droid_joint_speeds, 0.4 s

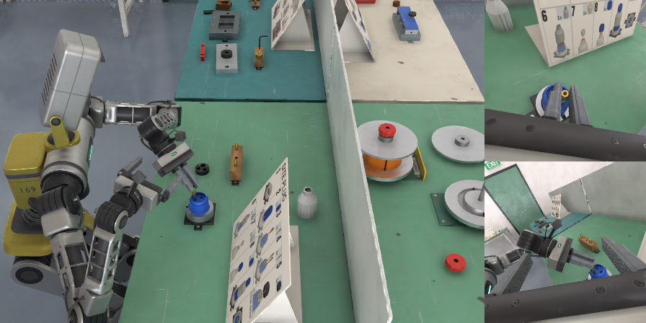R joints 21 54 35 133 -63 72 4, 326 -221 265, 50 86 -11, 84 -51 -18, 110. L joints 77 8 -64 115 -133 83 47, 410 -129 119, 52 -59 -62, -75 -66 -1, 12. Torso joints 241. Base. Camera 442 -1343 1214, 7 76 -64, 99 -11 -2

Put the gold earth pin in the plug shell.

[0.00, 0.00, 0.00, 0.00, 0.00, 0.00, 0.00, 0.00, -0.12, 0.05, -0.11, 0.04, -0.13, -0.09, 0.01, 1.00, 0.000, 0.000, 0.000, 0.000]
